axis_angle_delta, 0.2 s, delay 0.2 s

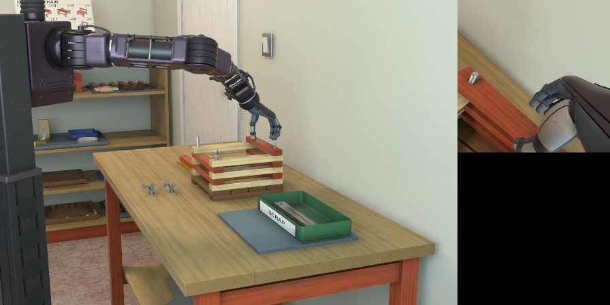R 566 -412 157, 1 1 -100, 85 -53 0, 46, tips 13 10 105, 18 69 105, 3 69 105, -11 70 102, -23 71 92. Base. Camera -1029 -1426 544, 79 57 -23, 58 -81 -1

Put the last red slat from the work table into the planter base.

position: 0.4 6.0 2.7; rotation: -0.05 -0.70 0.71 0.1; thumb: 0.0 0.0 0.0; index: 0.0 0.0 0.0; middle: 0.0 0.1 0.0; ring: 0.0 0.0 0.0; little: 0.0 -0.1 0.0
base: 0.0 0.0 0.0
